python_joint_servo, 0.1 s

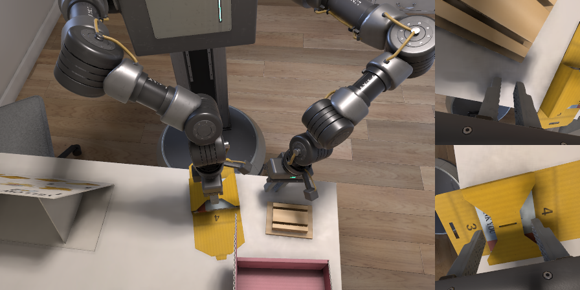R joints 108 -8 -127 86 -52 21 -86, 519 9 53, 0 0 -100, 100 2 0, 65. L joints 94 35 -111 102 -52 7 -20, 525 169 26, 1 -34 -94, 4 -94 35, 19. Torso joints 671. Base. Camera 902 29 905, -52 0 -86, 10 99 -5
right.servo_j([1.893, -0.138, -2.208, 1.499, -0.905, 0.365, -1.501])
right.gripper.move(0.065)
left.servo_j([1.646, 0.608, -1.937, 1.780, -0.914, 0.123, -0.347])
left.gripper.move(0.019)
torso.move(0.671)
base.move(0.000, 0.000, 0.000)

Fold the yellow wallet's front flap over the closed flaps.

right.servo_j([1.840, -0.130, -2.193, 1.483, -0.931, 0.320, -1.516])
left.servo_j([1.648, 0.609, -1.936, 1.782, -0.915, 0.123, -0.345])
